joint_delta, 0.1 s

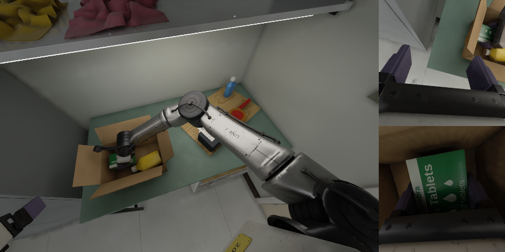R joints 83 4 -116 70 -86 33 -4, 578 108 61, 17 47 -87, 94 -34 0, 70. L joints 72 78 -72 130 -121 62 46, 483 338 283, 66 -14 -74, -21 -98 0, 94. Torso joints 379. Base. Camera 214 -43 693, 41 -33 -85, -62 -78 0

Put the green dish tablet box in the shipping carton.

R476492498474497491484485 B500500500
